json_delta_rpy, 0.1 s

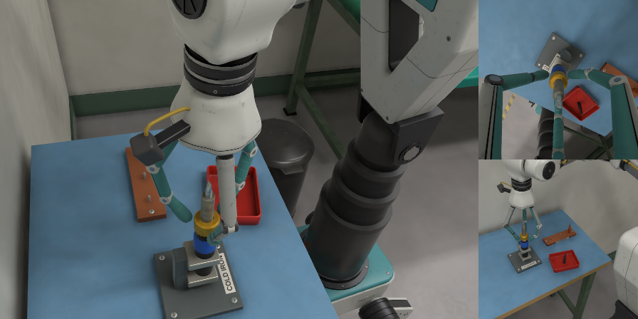R 428 167 148, 0 0 -100, -5 -100 0, 37, tips 0 -25 199, 21 12 199, -22 13 199. Camera 543 452 565, -32 -63 -71, -93 36 10

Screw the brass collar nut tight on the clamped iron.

{}
